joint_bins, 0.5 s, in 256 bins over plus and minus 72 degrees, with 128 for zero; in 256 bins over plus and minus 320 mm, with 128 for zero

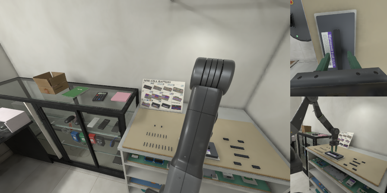R joints 5 38 96 0 46 -105, 505 -104 923, 0 1 -100, 98 17 0, 49. Torso joints 486. Base. Camera -84 34 1552, 80 33 -50, 38 -93 0

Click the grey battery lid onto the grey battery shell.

128 117 123 128 144 128 163 128 128 128 128
